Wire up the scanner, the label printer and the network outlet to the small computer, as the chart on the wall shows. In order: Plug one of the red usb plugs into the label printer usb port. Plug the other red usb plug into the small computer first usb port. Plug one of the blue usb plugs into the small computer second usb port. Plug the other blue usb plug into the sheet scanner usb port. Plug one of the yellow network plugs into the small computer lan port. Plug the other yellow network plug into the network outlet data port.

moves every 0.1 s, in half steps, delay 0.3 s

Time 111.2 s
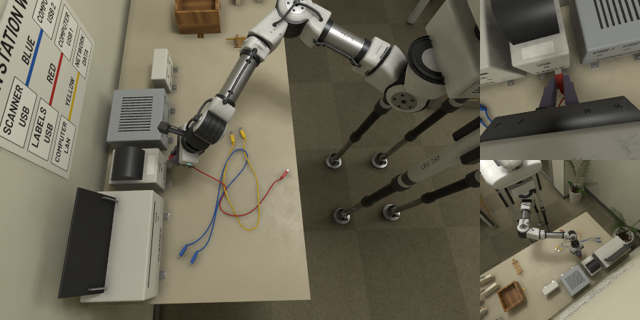C570 R445700323444582498496500600015e530638398

R498510489
R498522477
R497532469
R496532467
R493526472
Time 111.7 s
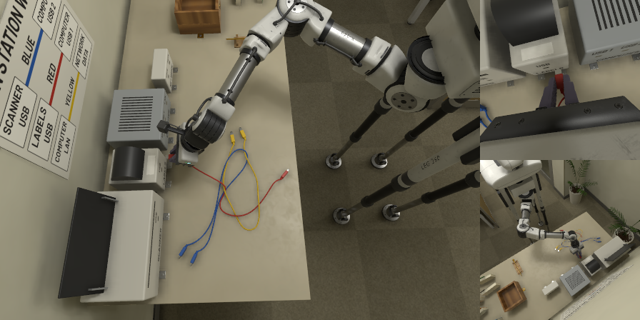C570 R445702321444583498496500600015e529638396

R489518480
R488510490e492502485
R487502496
hold
hold
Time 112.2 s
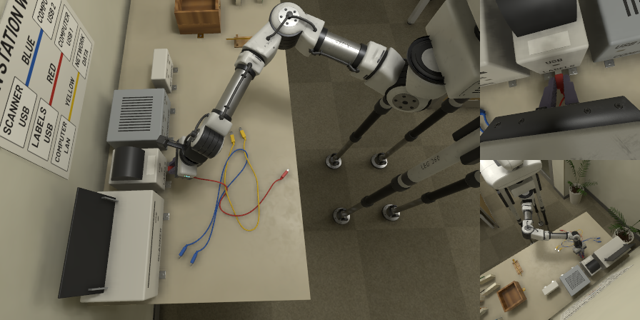C570 R443707316444583498496500600015e526642391

R500500500
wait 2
R496500499
R492500501
R488500500
R484498499
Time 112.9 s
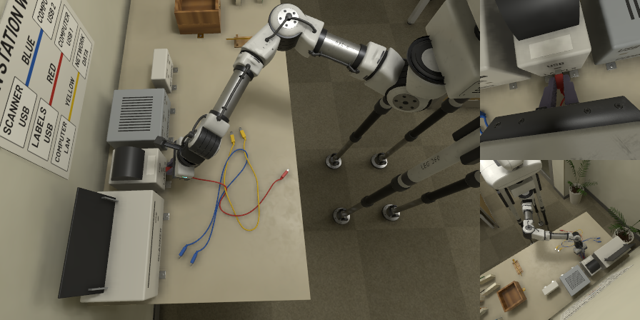C570 R441707316444583498496500600015e525642390

R480500501
R476500500
R478500500
hold
R488500500499500504500
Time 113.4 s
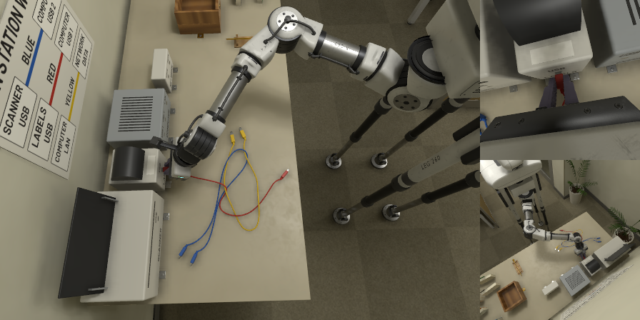C570 R438707315445583498496500600015e524643388

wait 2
R492500501
R496500501
R500500500
hold
R502500500
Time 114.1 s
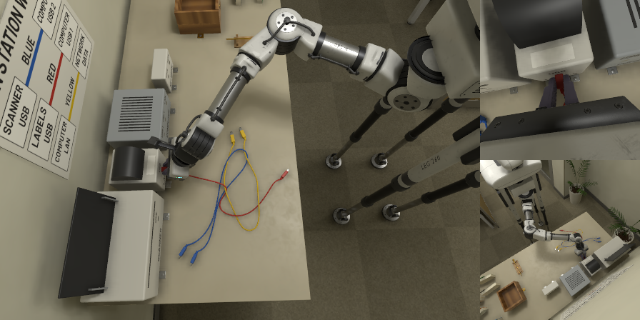C570 R438707315444583498497500600015e524643388

hold
hold
R502500500500500500516
hold
hold
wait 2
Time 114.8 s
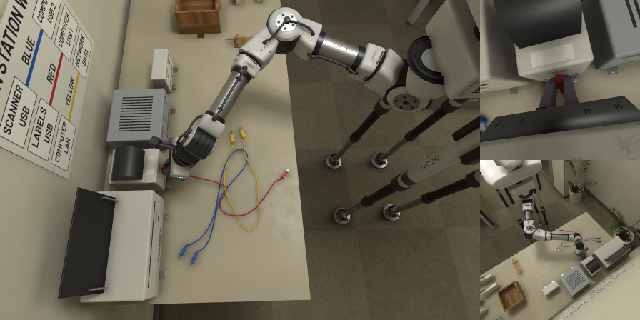C570 R438707315443582498497500600015e524643389

hold
R500496500
R506476501e504478501
R514454500500500500487
R531438499498494500500
R547436498498482498500
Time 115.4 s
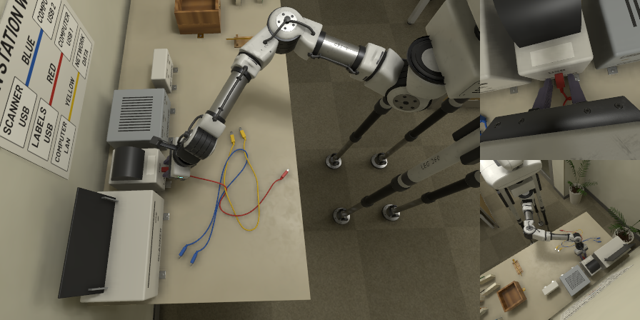C570 R439707315443582498497500600031e524643389

R560446496496462497500
R566460495494442497500e544492574
R566476493493430495500e544510574
R562482492493428495500e538530565
R558490492493428493500e529546554
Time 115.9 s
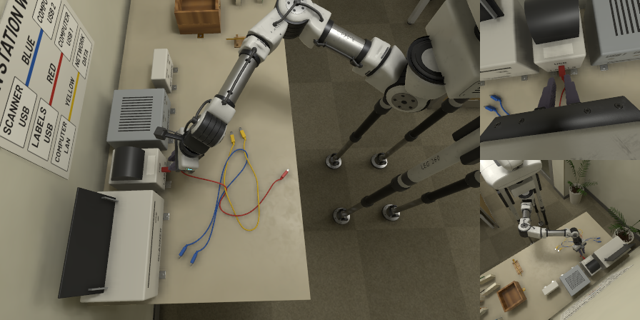C570 R447694315445583490484501599018e529635396

R558492494493428493500e520554540
R556496493493428491500e510554524
R554498493495428491500
R552500493497426491500
R552498495497428491500
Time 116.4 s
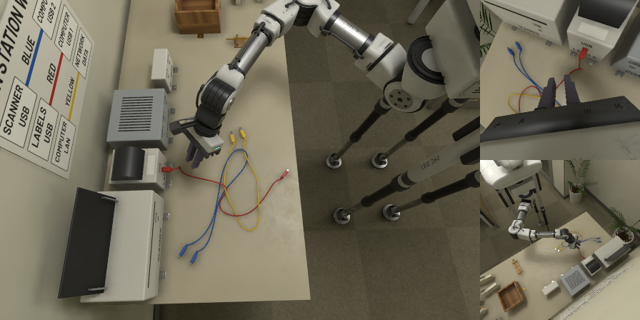C570 R465689314469583454426509567018e539645413

R552500495500428490500
R552502495500428490500
R550502494502428490500e469508458
R549504496504428490500e467498454
R549504498504428490500e466496450
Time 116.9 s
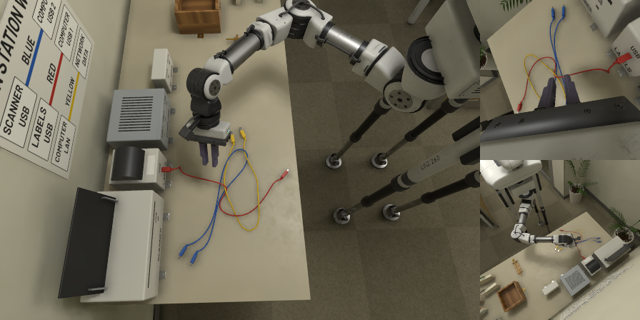C570 R478688313508583445402516511018e534656408

R549506498506430491500e467502446
R547504498505430493500e467498444
R549504498507428495500
R549508500507428495500
R549508500509428495500
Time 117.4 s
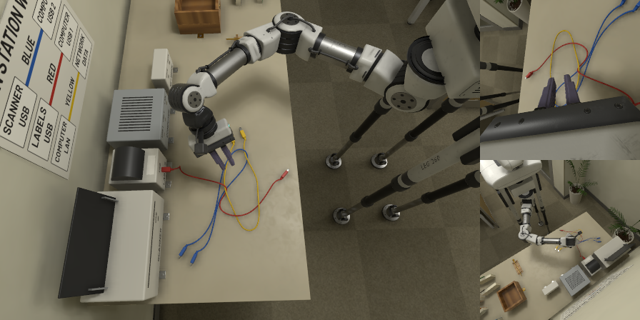C570 R489689312541582461413524457018e528656398

R547508500509430495500
R546508502509430497500
R548510502508430499500e502334450
R548510502510428500500e509324445
R550510506510428502500e510374443
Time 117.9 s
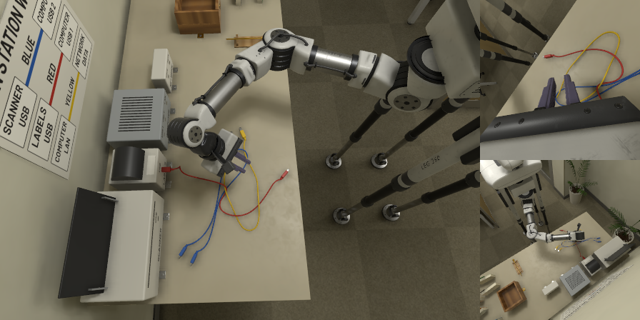C570 R502691312558581502460531414018e521655382

R552516503508426501500e502452454
R550520504508430501500e498486467
R552522503508430503500e497492471
R553526501507430505500e495496469
R555532499507430505500e495498469
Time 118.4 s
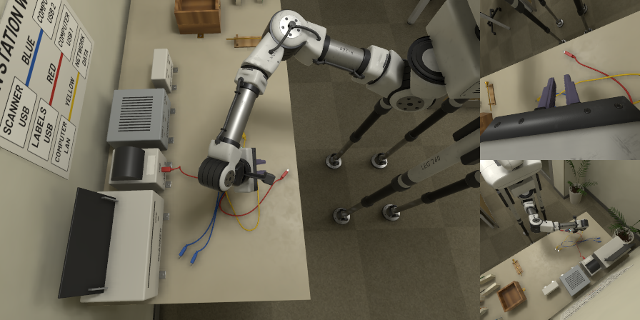C570 R514694313546580538512537408018e522631372

R557544500505436505500e496500465
R557554500503446505500e501484458
R543558499501468504500e500488462
R527554498
R511538498
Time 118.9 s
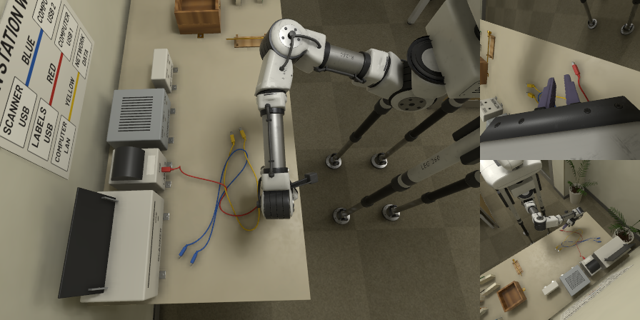C570 R529703314508578562563544436018e521629362

hold
R500500500500500500500
hold
hold
R498514502
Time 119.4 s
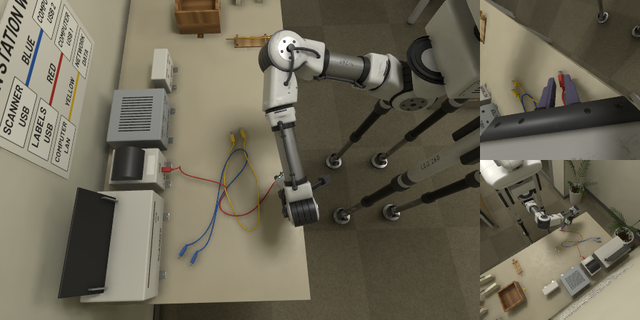C570 R534712314501578563568546443018e520630359

R498528502
R500532502
R500526502
R497514504
R493512507498500498500
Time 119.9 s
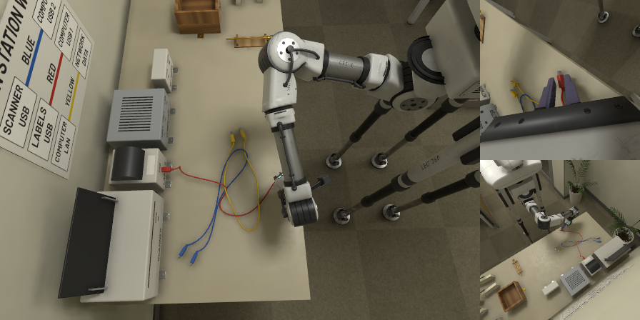C570 R534716314501577563568546443018e520633358

R490512510493500493500e502500523
R488514512488500488500
R490516510485500483500
R495516507481500479500
R495512507481502479497
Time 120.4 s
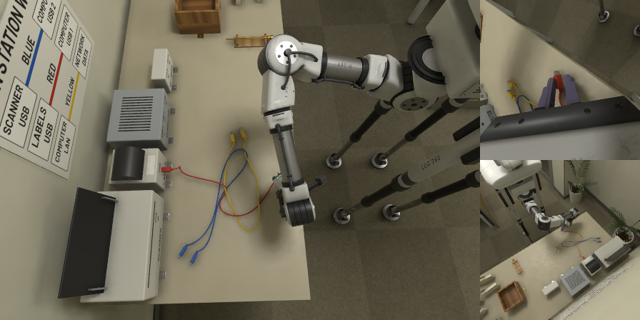C570 R532717315503578562569544442019e520633361

R495512505480500476500
R497512504480500476500
R497514504480500476496
R497514504481500479500e505524539
R499514504481500481500e506520534
